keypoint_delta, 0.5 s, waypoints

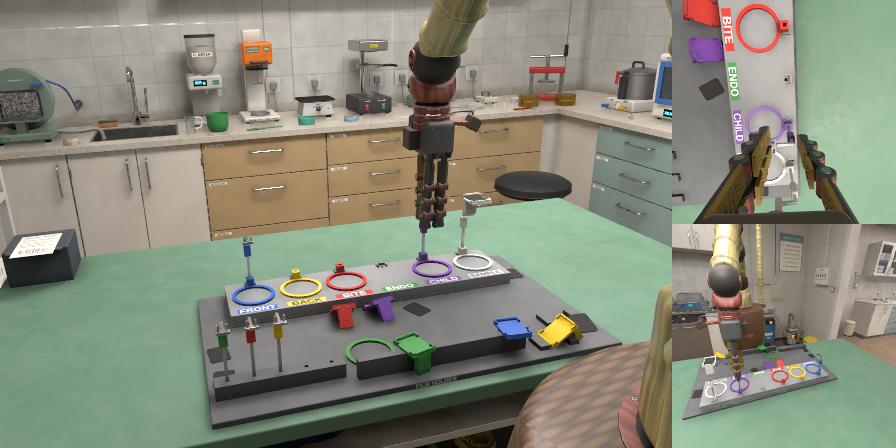R 158 348 1021, -2 100 5, -27 -5 96, 35. Base. Camera 483, -1 34 94, 100 3 0

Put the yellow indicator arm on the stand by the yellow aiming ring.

R485458476501500492497499509 B500500500
